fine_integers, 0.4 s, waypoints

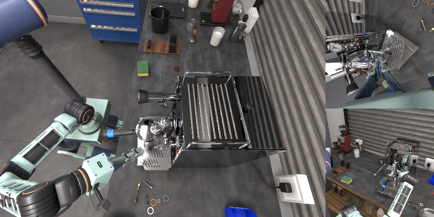R 383 -209 214, 62 55 -57, -36 -45 -82, 0. Camera 462 -313 779, -1 45 -89, 100 8 3
38323,-20942,21449,-20723,8144,-5298,0

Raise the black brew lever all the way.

40257,-22853,19775,-19827,7846,-4562,0
